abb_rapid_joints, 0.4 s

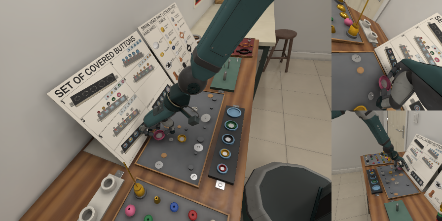R joints -40 63 86 -7 -7, 554 424 21, 6 -4 -100, 71 70 2, 21, tips 16 22 106, 17 71 108, 7 44 66. Torso joints 725. Camera 253 643 474, 55 -49 -68, -74 -67 -12
MoveAbsJ [-39.6,62.5,86.3,-7.0,-6.5], vmax, fine, tool0;
g_MoveTo 20.7;
Set_thumb [16.2,21.8,106.3];
Set_index [16.8,71.0,108.1];
Set_middle [6.6,43.9,66.2];
Set_torso [725.4];

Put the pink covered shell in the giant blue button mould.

MoveAbsJ [-37.9,55.0,99.2,-12.6,-6.4], vmax, fine, tool0;
g_MoveTo 17.2;
Set_thumb [16.3,23.8,105.7];
Set_index [17.2,67.7,107.1];
Set_middle [6.6,43.9,66.0];
